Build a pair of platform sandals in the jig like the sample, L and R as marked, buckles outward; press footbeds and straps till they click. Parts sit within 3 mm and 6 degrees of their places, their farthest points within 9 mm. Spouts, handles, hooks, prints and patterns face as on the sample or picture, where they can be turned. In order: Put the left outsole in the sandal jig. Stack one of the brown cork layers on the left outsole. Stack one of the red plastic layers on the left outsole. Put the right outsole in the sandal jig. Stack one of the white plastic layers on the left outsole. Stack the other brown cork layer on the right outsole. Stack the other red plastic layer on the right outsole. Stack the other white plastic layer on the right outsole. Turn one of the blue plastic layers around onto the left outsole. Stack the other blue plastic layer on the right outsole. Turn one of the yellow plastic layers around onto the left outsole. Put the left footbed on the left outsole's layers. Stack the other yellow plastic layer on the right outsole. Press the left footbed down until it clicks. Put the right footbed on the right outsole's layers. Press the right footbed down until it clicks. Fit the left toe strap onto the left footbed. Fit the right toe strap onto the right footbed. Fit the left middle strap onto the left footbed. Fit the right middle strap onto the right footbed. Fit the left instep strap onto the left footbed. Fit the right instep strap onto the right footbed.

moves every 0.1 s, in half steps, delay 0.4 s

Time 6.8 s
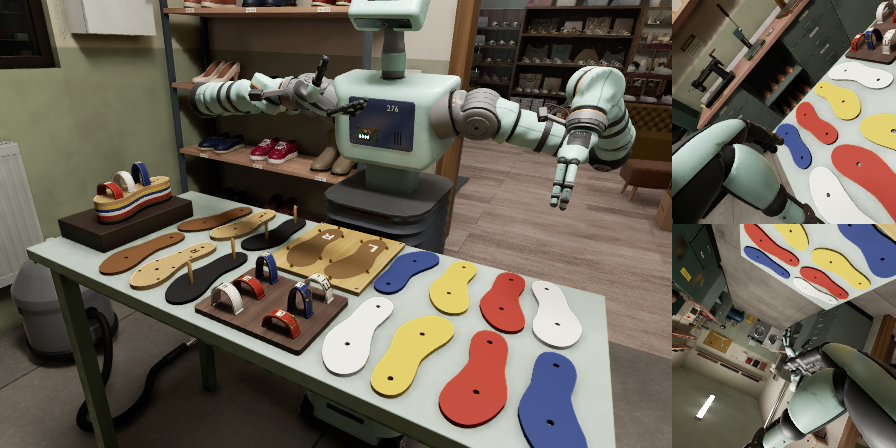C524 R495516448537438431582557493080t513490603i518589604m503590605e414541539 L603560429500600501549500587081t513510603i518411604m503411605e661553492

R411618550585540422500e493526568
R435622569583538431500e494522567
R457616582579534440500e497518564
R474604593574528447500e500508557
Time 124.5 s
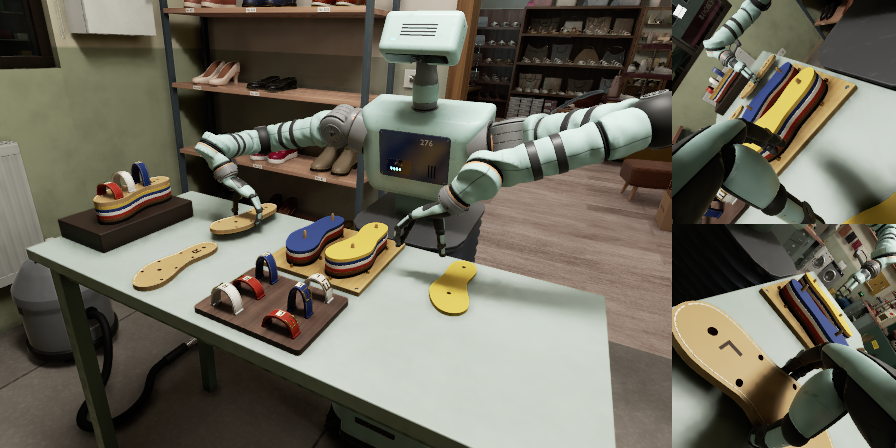C524 R444607512498600496588499453063t513503604i518577605m503579605e442572591 L553599448496600496587501451081t512507604i518414605m504414605e640526429

R586474449e474490437 L511534499
R588480448e474500430 L503522501
R590484447 L501510502500500500500
R591486446
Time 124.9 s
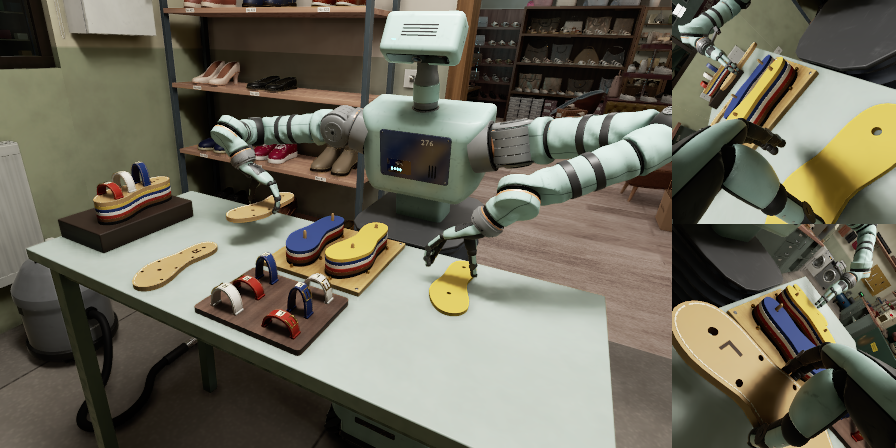C524 R461597502498600497588500452063t513502604i517576605m503579605e436565583 L566609444497600496587501451081t512507604i518414605m504414605e650531433

R591488446
R593492445
R593494445e507538377
R591496446e518536377
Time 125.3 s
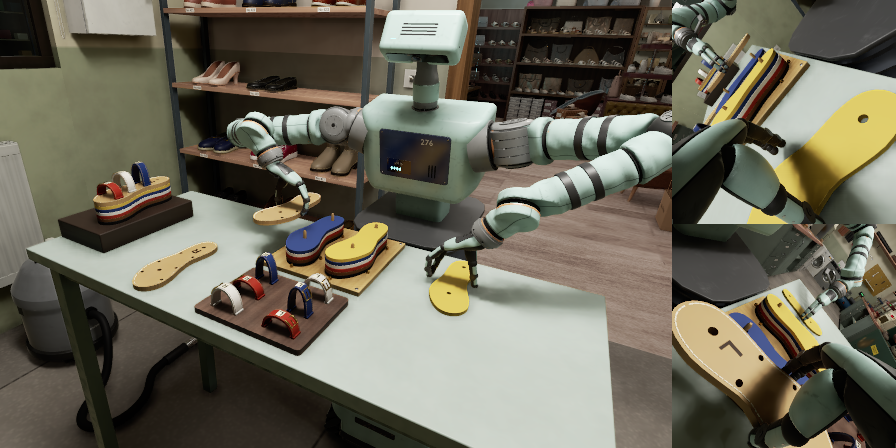C524 R482594488498600497588500452063t513502604i517576605m503579605e431566565 L566613444497600496587501451081t512507604i518414605m504414605e649532432

R591498446e528528379
R589500450499500498500
R573504459
R556506469
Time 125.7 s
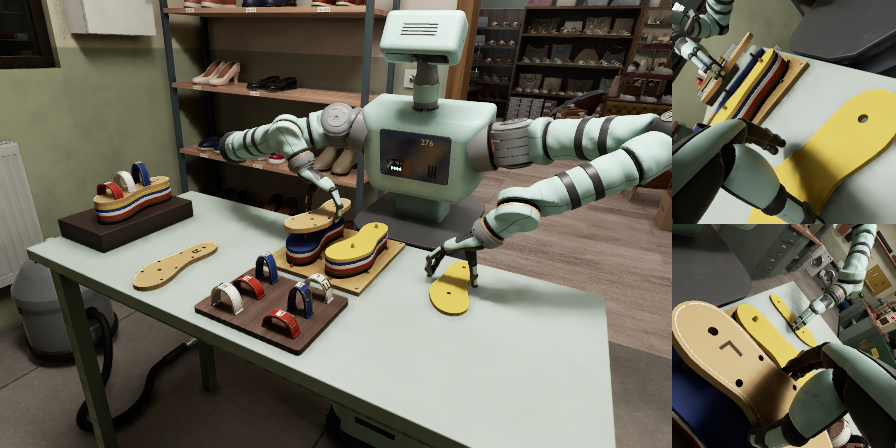C524 R502593476498600497588500452063t513502604i517576605m503579605e432572539 L566613444497600496587501451081t512507604i518414605m504414605e649532432

R535510480
R518512492
R506506499
hold
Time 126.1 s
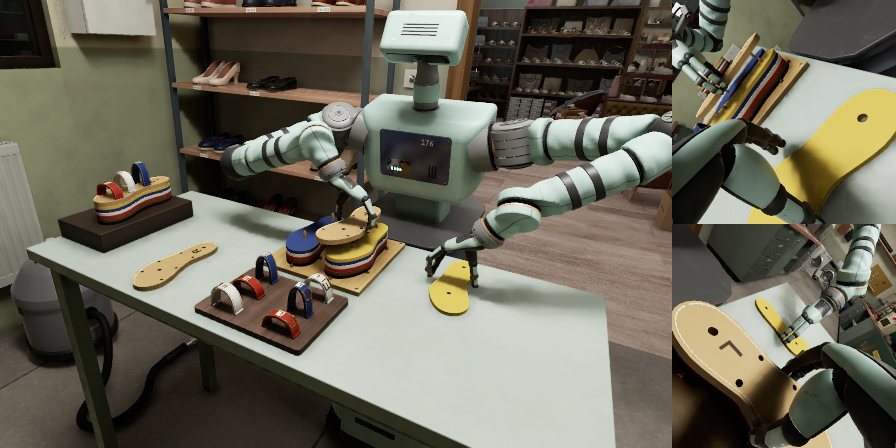C524 R515595468498600497588500452063t513502604i517576605m503579605e439575519 L566613444497600496587501451081t512507604i518414605m504414605e649532432

hold
hold
hold
L499498503
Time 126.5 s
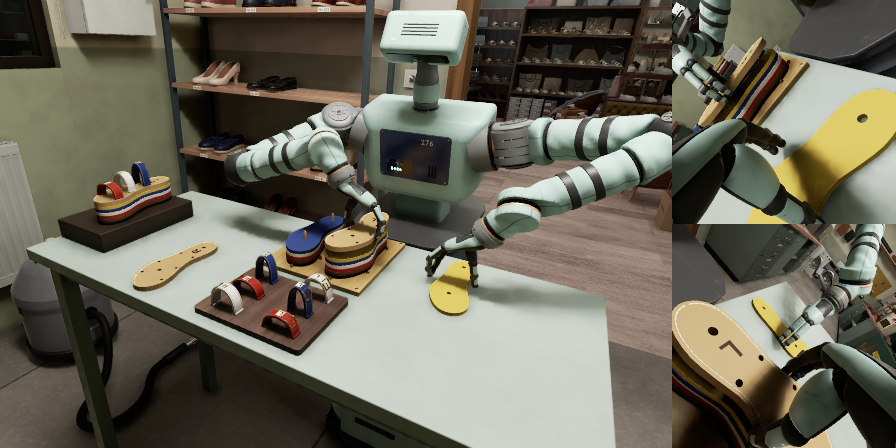C524 R518597466499600496588499452063t513502604i517576605m503579605e440577517 L566613444497600496587501451081t512507604i518414605m504414605e650532432

R499498503 L497498504
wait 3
R501500502 L501506502
R503506501498498501500 L503516501
R503510501 L501516502
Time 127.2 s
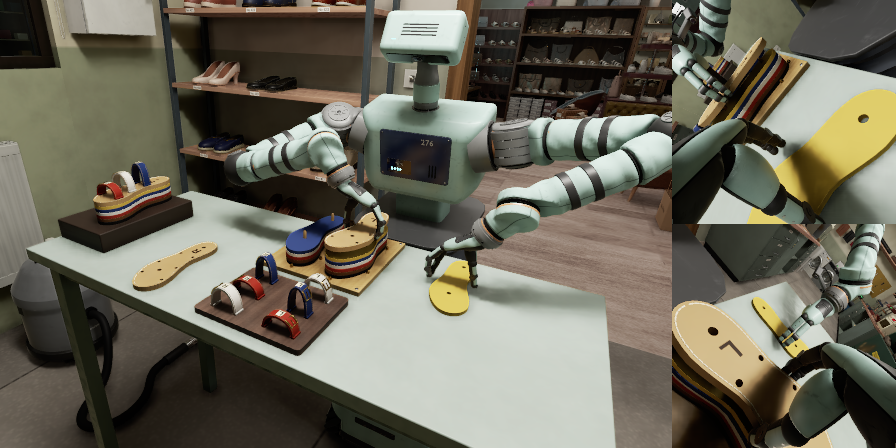C524 R518597467499600496588499452063t513502604i517576605m503579605e440577517 L566613444497600496587501451081t512507604i518414605m504414605e649532432

R501510502 L499510503
R501508502
R501508502
hold
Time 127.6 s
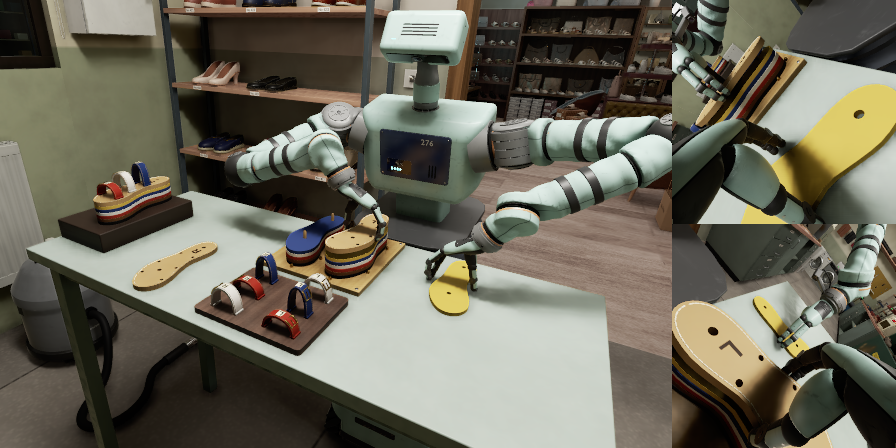C524 R518598466498600496588499453063t513502604i517576605m503579605e441578517 L566616444497600496587501451081t512507604i518414605m504414605e648534431

R499500503
Lt501500500
Lm500501500
Rt500517500i500490501m501493500
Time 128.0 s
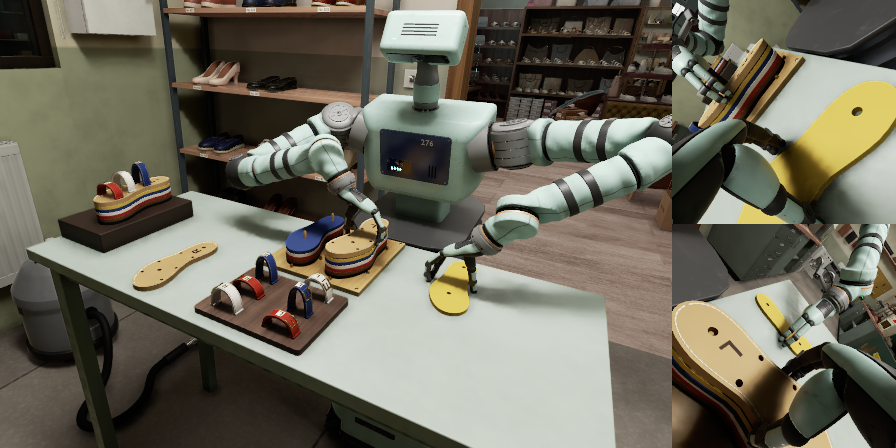C524 R518601466498600496588499453063t513502604i517576605m503579605e441580517 L566616444497600496587501451081t512507604i518414605m503414605e648534431

Rt500506500i500497500m500498500
R501500502t500499500i500501500m500501500
Rt500499500i500501500m500501500
R499494503t500499500i500502500m500502500
R499484503t500498500i500502500m500502500
R499476503t500494500i500504500m500505500 Lt501499500
R489478509503500505500t500496500m500503500e495482498
R476482518505502509500m500501500
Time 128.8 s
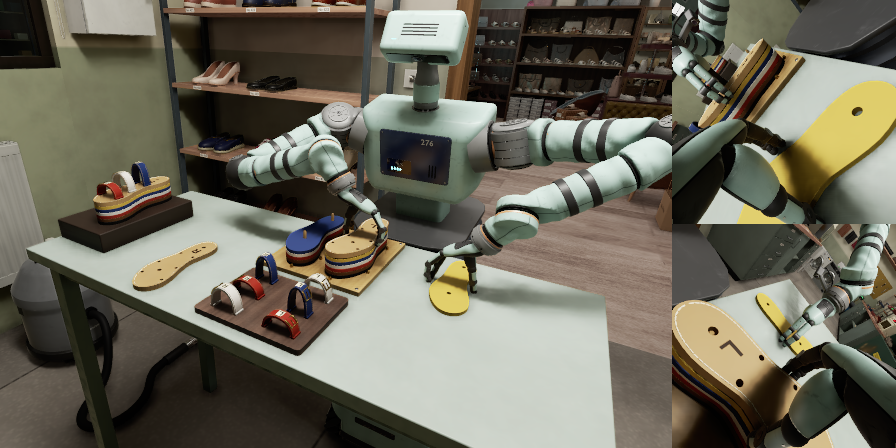C524 R518600466498600496588499453068t513500604i517579605m503581605e441580518 L566616444497600496587501451081t513508604i518414605m503414605e648534431

R465486527505502513500m500498500 Lm500501501
R459494530507502517500
R472504520504502511500
R491514508 Lt499500500
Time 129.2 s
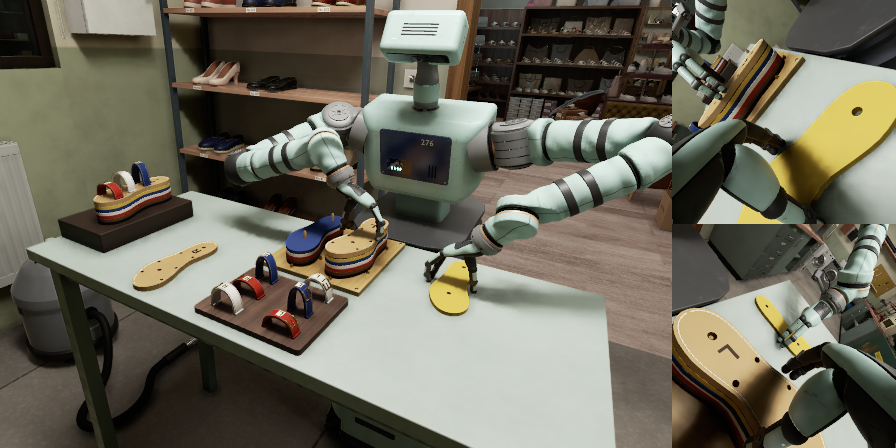C524 R515596468495600497588503453075t513495604i517582605m503584605e439575518 L566616444497600496587501451080t513507604i518414605m503414605e648534431

R498516501
R498520501 Lm501500500
R498526501 L500500500
R498528501i501500500m501500501
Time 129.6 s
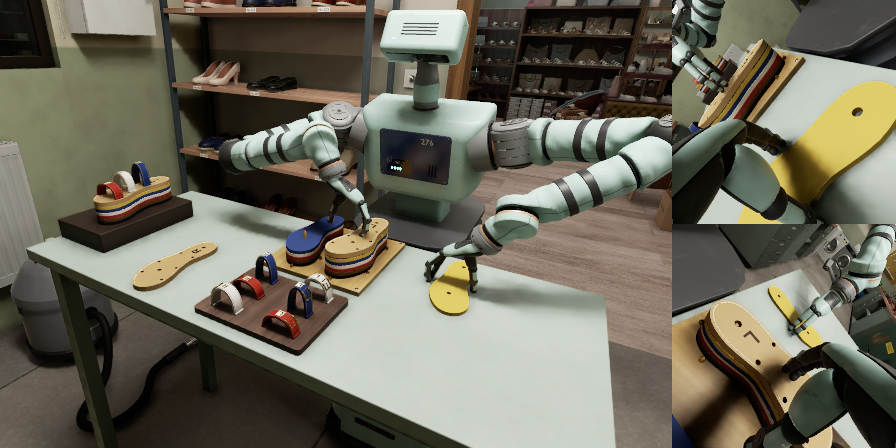C524 R509597472488599500587511452074t513495604i517582605m503583605e436571522 L566616444497600496587501451080t513507604i518414605m503414606e648534431

hold
R499526498m502500501
hold
hold
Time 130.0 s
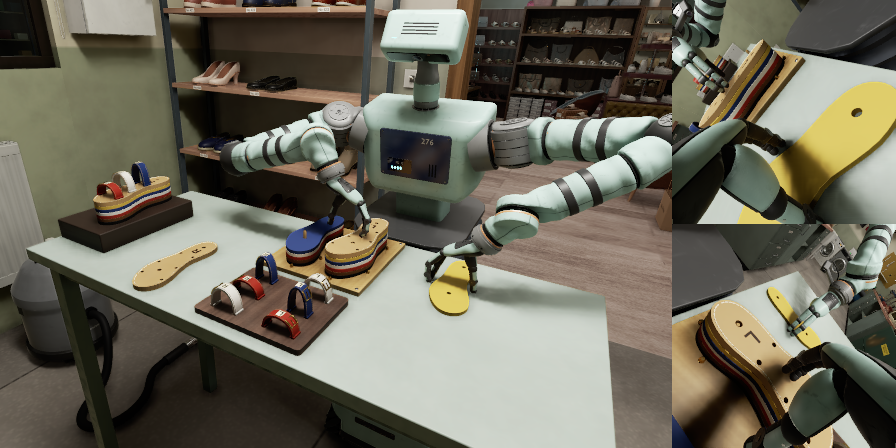C524 R509597472491600498587507451075t513495604i517582605m502583605e436573524 L566616444497600496587501451080t512507604i518414605m503414605e648534431

R498510501t500499501i501502501m502502502 Lt500495501i500502500m501503500
R498494501t500498500i501504500m502504501 L501500497t500493501i500504500m500505500
R500478500t500498500m501503501 Li500504500
R496466500 Li500504500m499506500
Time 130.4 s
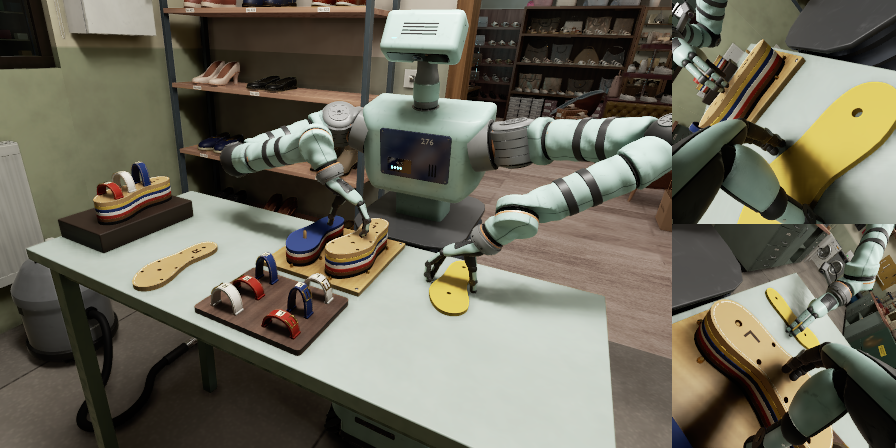C524 R509597472492600497587506451074t513495604i517582605m503583604e436573524 L566616444497600496587501451080t512507604i518414605m503415605e648534431

R467466498501500502500m499500500e490478515 Lt499495500i500505500m500506500
R433476494i500502499e482492545 Lt499495500m500506500
R409486489499500498500 Lt500495500i500505500m500506500
R401492487499502498500 Lt500499500i500505500m500501500
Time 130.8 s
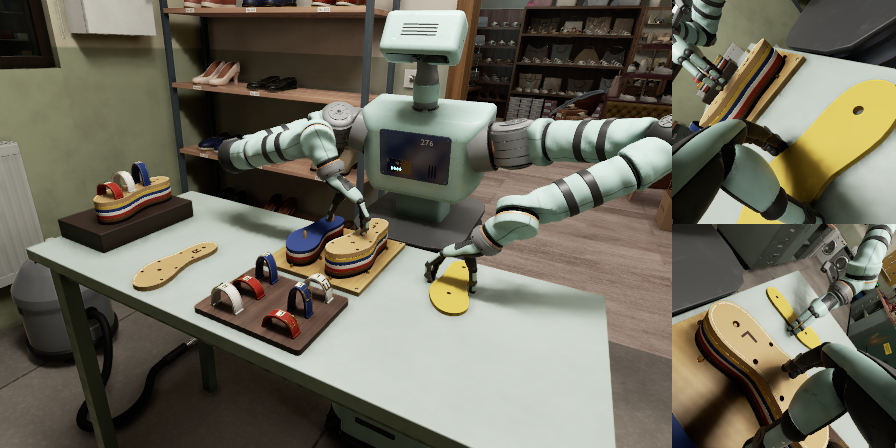C524 R508594472488599500587511452079t513493604i518583606m505586606e436568522 L566616443497600496587501451073t513504605i518419605m503417605e648534431

R399496488499502498500 L499490503i500505500
R399498488499500498500 L499476503i500506500
R399500488498502497500 L492456507t500496500i500501500m500501500
R399500488 L480442514t500491501i500503500m500503500
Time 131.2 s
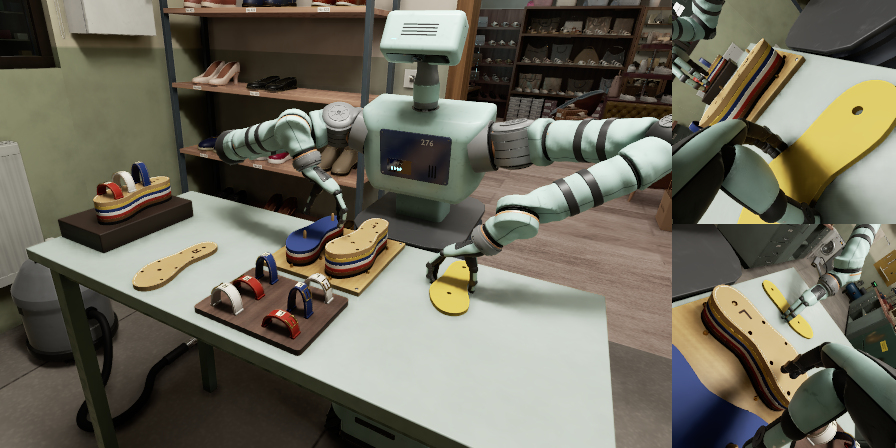C524 R490590469490599500587509451078t513493604i518582606m504586606e431566534 L566616443497600496587501451067t513502604i518422605m503422605e648534431

R398502486499500498500i500504499e500508512 L456438525t500486501i500505500m500504500
R400506485499500498500 L436442534t500486501i500508500m500505500e439468473
R398508486499502498500 L422454541i500509500m500506500e416464465
R399508488497502499500 L415464545e400468465
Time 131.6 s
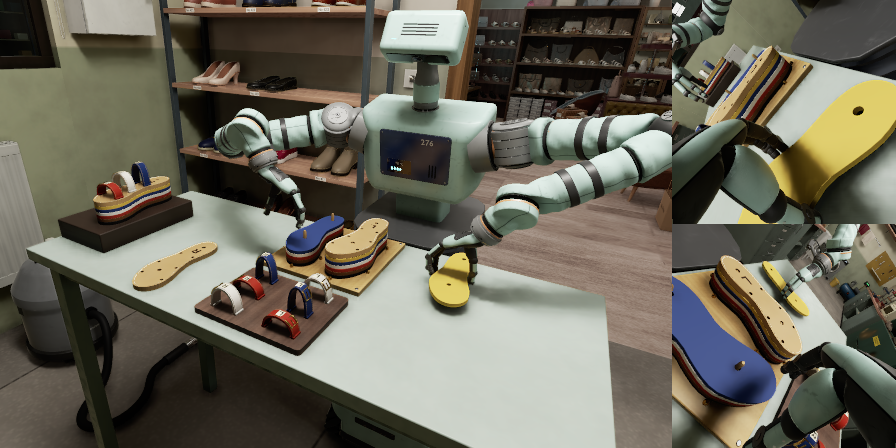C524 R467590466493600499587506450078t513493604i518582606m504586606e430565543 L564608445497600496587501451066t513502604i518425605m503421605e649531432

R401512487497502499500 L415474548e388472471
R403514486 L413480549501502502500e387470479
R404520488499502498500 L413484549
R405526487 L412488547
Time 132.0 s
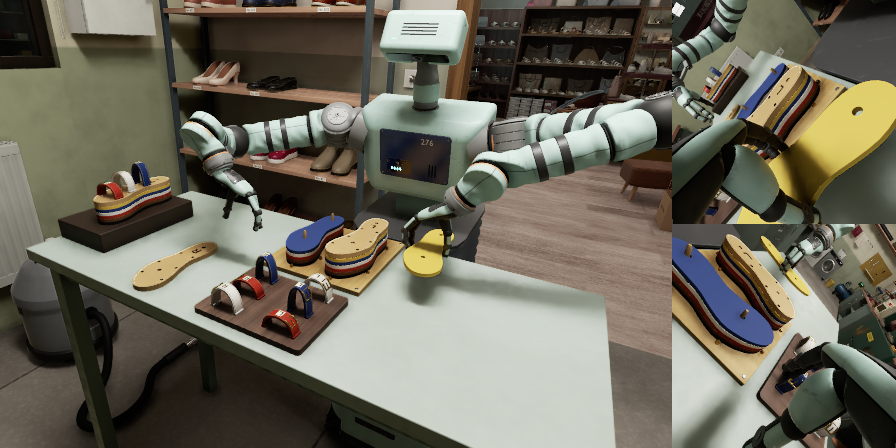C524 R445592463496600498587503450080t513493604i518585606m504586606e430566543 L547597453498600496587500451064t512500604i518425605m503422605e632523426

R413538487498500501500 L412492547
R424546488498500501500 L410494548
R450550493 L410494548
R477548497501502502500 L412496547
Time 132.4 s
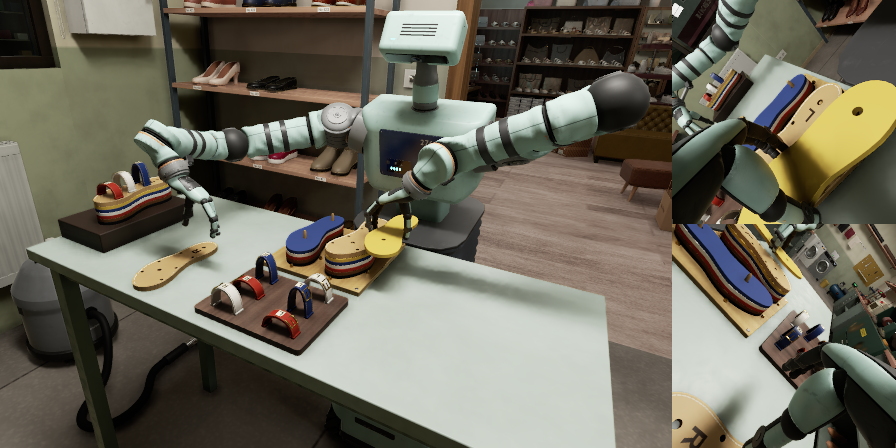C524 R423597460498600496586500449080t513493604i518586605m504586606e431567536 L527594463498600496587500451064t512500604i518425605m503422605e606517423

R495536498 L414500546e404506533
R502522499 L417502544
R503510501 L432504538t501487500m500505500
L451508527
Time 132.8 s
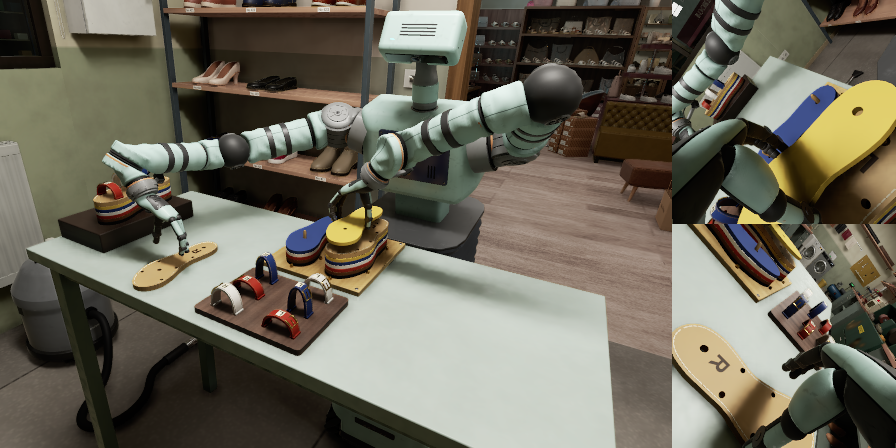C524 R410608458499600496586498449080t513493604i518586605m504586606e434569526 L507593474498600496587500451064t512500604i518425605m503422605e582516428

L471510514
L487510505
L497506502
L501502502
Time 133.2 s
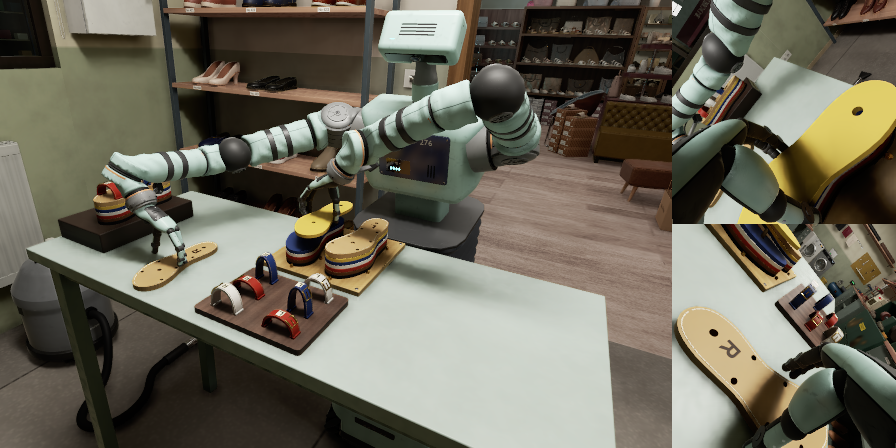C524 R409612458499600496586499449080t513493604i518586605m504586606e435570525 L491595482498600496587500451064t513500604i518425605m503422605e566518435

hold
hold
R504496503
hold
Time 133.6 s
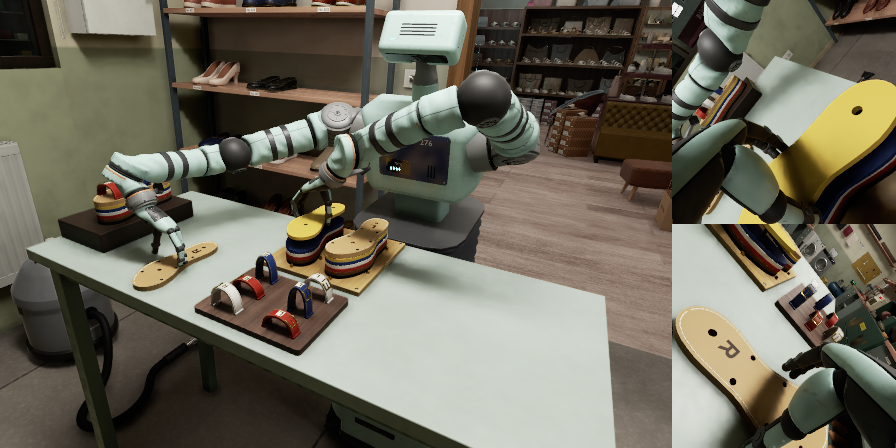C524 R410612458499600496586499449080t513493604i518586605m504586606e435570525 L489597483497600496587501451064t513500604i518425605m503422605e564520436

R505496502 L504496500
R508494502 L507496501
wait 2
L503498501
hold
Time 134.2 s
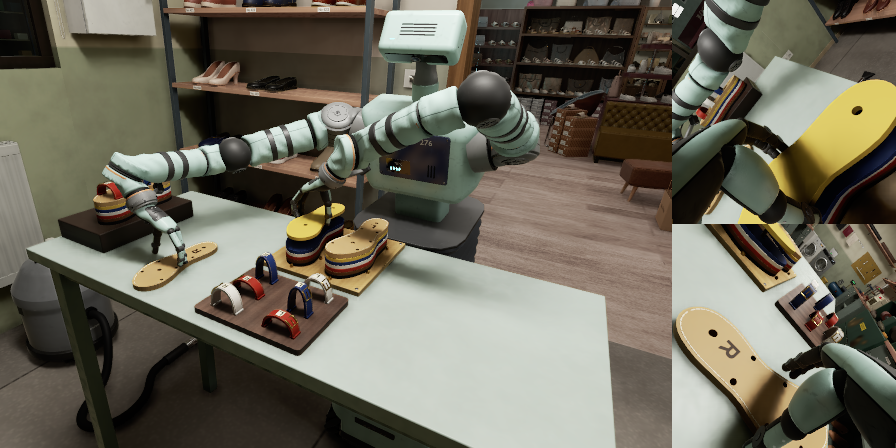C524 R410612458499600496586499449080t513493604i518586605m504586606e435570526 L489597483497600496587501451064t513500604i518425605m503422605e565520436

R507498501500498500500 L502500499
R511502499500494500500 L499504498499500503500
R511506499 L500506500
R507512501 L503508501
R505514502 L503512501
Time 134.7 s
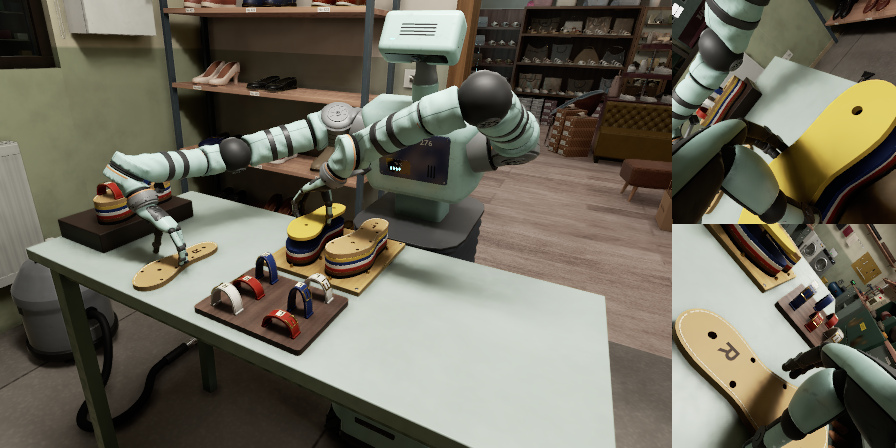C524 R410611458499600496586499449080t513493604i518586605m504586606e435570526 L489597482497600496587501451064t513500604i518425605m503422605e565520435

R504512503 L503514501
R503506501 L504514503
L504514503
L503508501
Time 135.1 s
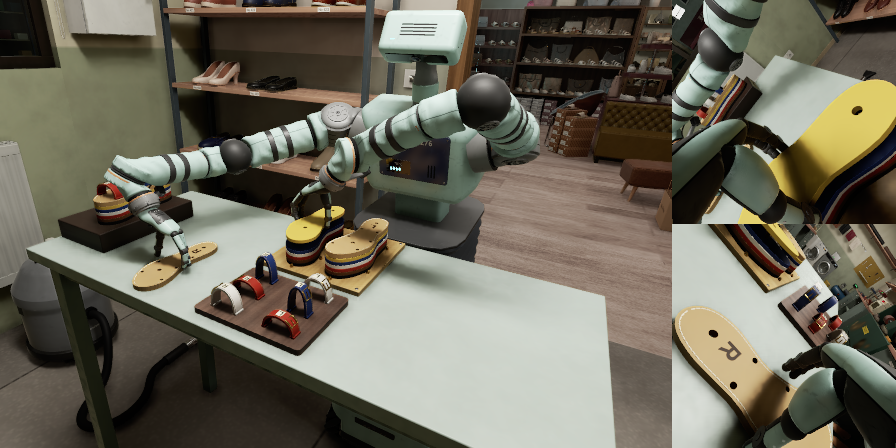C524 R412615457499600496587499451080t513493604i518586605m504586606e435572525 L489600482496600496587502451064t513500604i518425605m503422605e564522435

L503502501
Rm499500499
hold
hold
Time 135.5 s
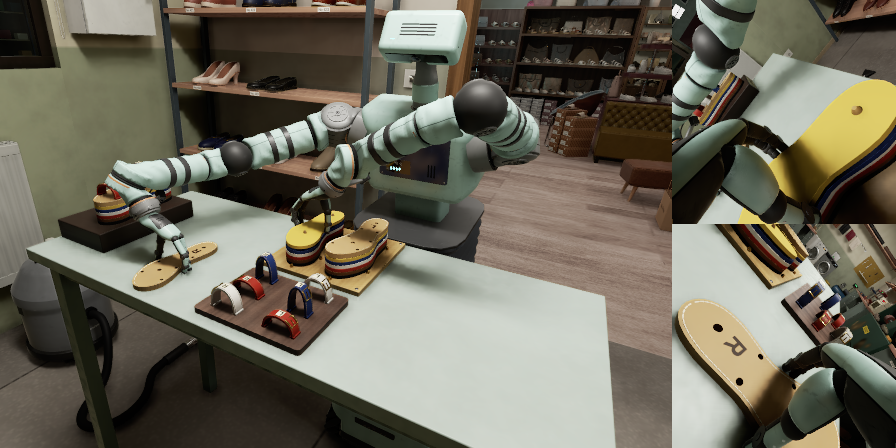C524 R411616457499600496587499451080t513493604i518586605m504586606e436572525 L489603482496600496587501451064t513500604i518425605m503422605e563524435

Rt500506500i500497500m500495500 Lt501493501i499504500m500503500
R503498501m500494500 L503500501t499500500i500501500m500501500
Ri500497500m500494501 Lt500501500i500499500m500499500
Rt500505500i500496500m500494501 L503496501t500501500i500498500m500498500
Rt500506500m500494500 L503480501t500502500i500498500m500497500
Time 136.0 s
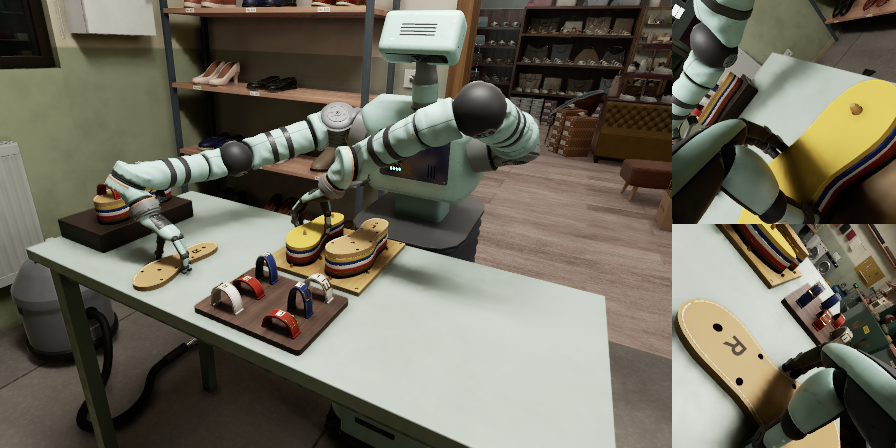C524 R411616457499600496587499451078t513494604i518585606m503585605e436572524 L489603482496600496587502451065t513501604i518425605m503422605e563524435

Rt500506500i500496500 L503464494t500502500i500497500m500497500
Rt500501500i500497499m500501500 L506460467498500501500t500505500i500492500m500494500
Ri500496499m500501500 L508464436497500502500t500503500m500496500
Ri500495500 L508476413
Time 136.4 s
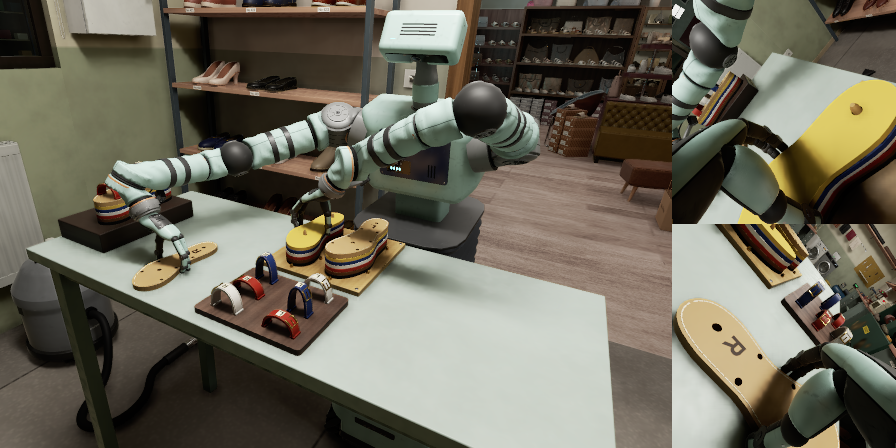C524 R411616457499600496587499451067t513499604i518579606m503579605e436572524 L489600482496600496587502451070t513503604i518423605m503420605e563523435

R503496501t500507501i500498501m500498500 L508488399497500502500
R504484503t500516501i500494501m500496500 L505494394495500503500t500499500
R506470503t501523499i499489500m500493500 L503496395
R516450507t501522499i499486500m500492500 L499498397497500502500
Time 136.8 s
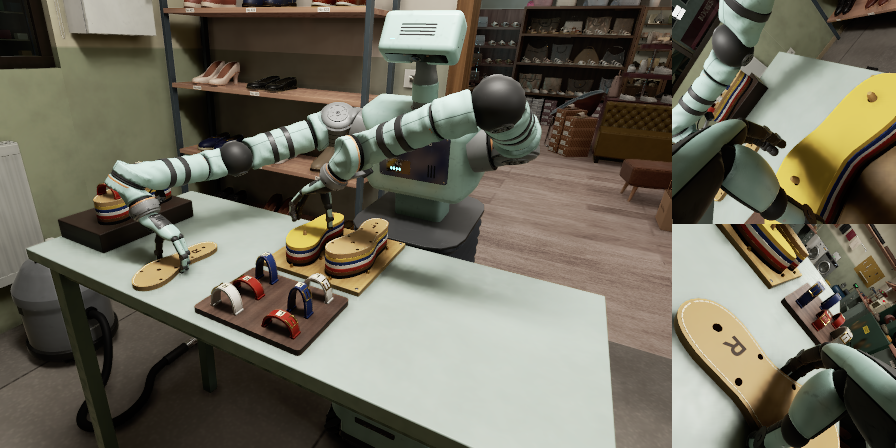C524 R411616457499600496587499451066t513499604i518577605m503580605e436572524 L489595469495600494587502451079t513507604i518415605m503415605e572523429

R530432513 L497500396495498503500e516542484
R556430519 L492502397494498501500e504538491
R579438527 L489506398494500501500e491542496
R594452532 L483508400495500503500e482546501
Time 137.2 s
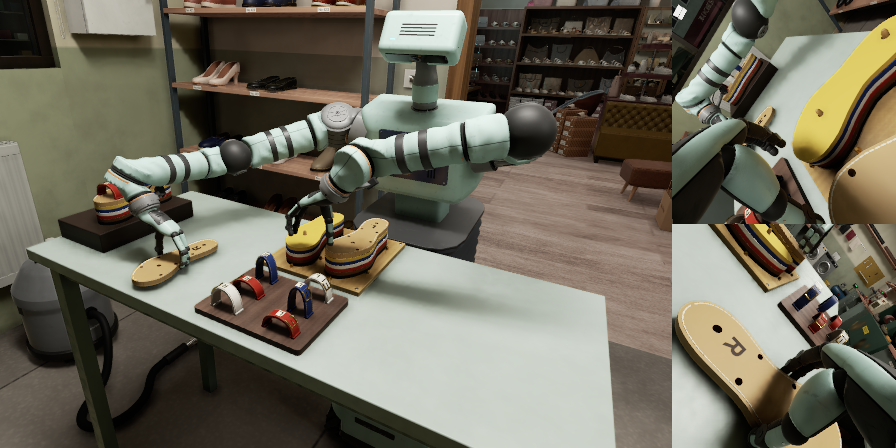C524 R412610457499600496587499451063t513503605i518577605m503580605e434571527 L489594445494599492587502450078t513506604i518415605m503415605e581533422

R602464534 L478510400495498503500e465546508
R604474533 L475520402494498501500e453550518
R604480533 L474526409494500501500e438550528
R605486535 L481536433495500503500
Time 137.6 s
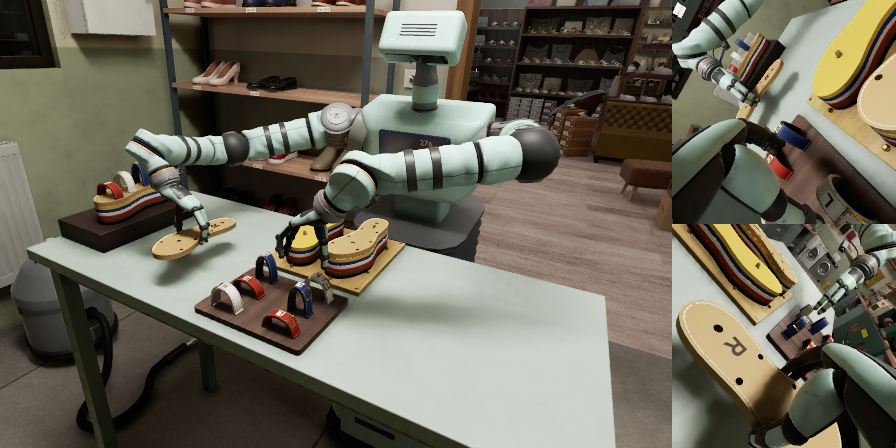C524 R428597463497600496587500451063t513502605i518577605m503579605e431568541 L486596422492599489587501451078t513506604i518415605m503415605e581541421

R606488534 L489540460
R607490536 L496532484
R607492536 L499522498
R606496534 L502510503
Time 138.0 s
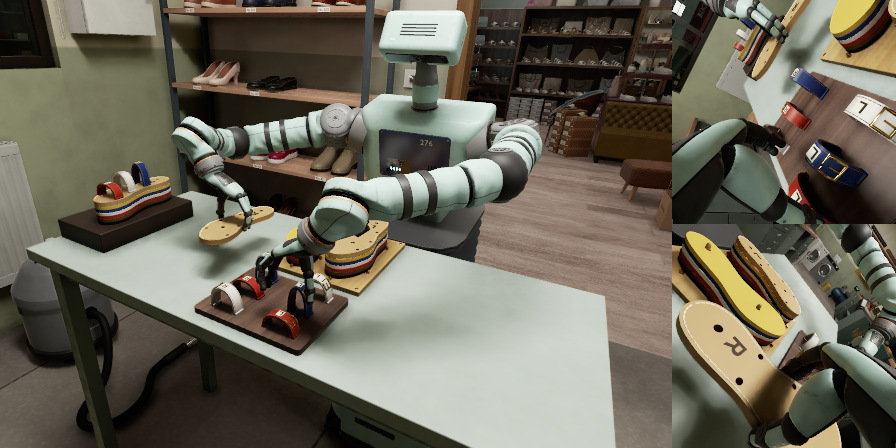C524 R450594470498600496587500451063t513502605i518577605m503579605e430567551 L481602402492599487587501451078t513506604i518415605m503415605e570552425

R601500533
R586502527
R567506522
R545510514
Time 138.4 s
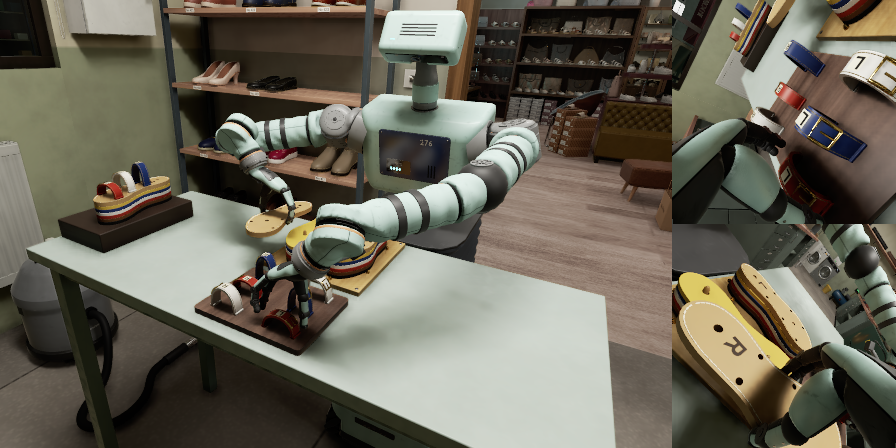C524 R473593478498600496587500451063t513502605i518577605m503579605e430567555 L480608400491599486587501451078t513506604i518415605m503415605e567556427

R525510507
R511506503
R503500501501498497500
hold
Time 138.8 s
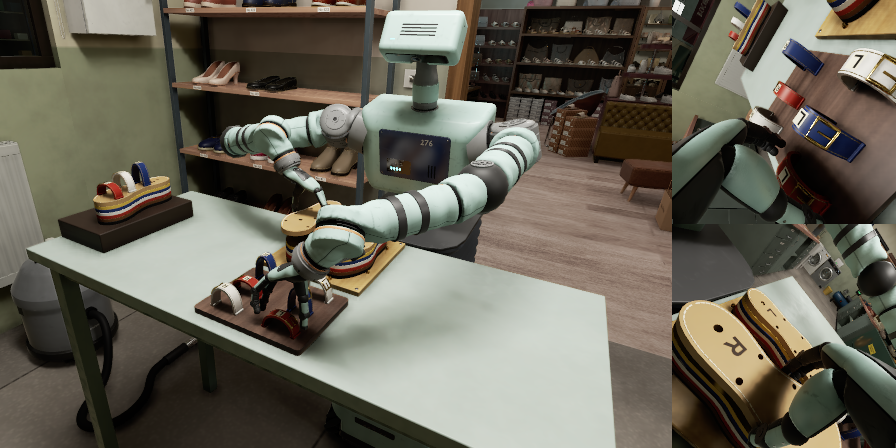C524 R488595482498600496587500451063t513502605i518577605m503579605e430568553 L480608400491599486587501451078t513506604i518415605m503415605e567556427

R503496501t500520499i500486500
hold
hold
hold
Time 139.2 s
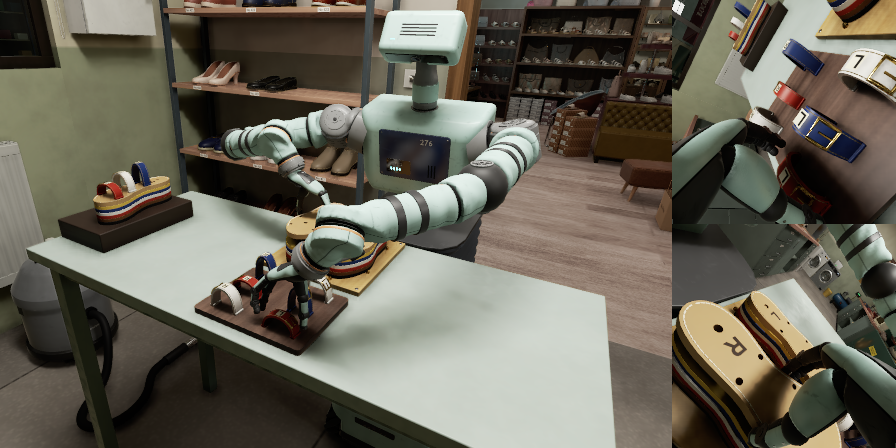C524 R489596483500600496587498451063t513502605i518577605m503579605e430569553 L480608400491599486587501451078t513506604i518415605m503415605e567556427

R502498499
hold
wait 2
R502500499501502502500 L505506504
R501506497 L505514504
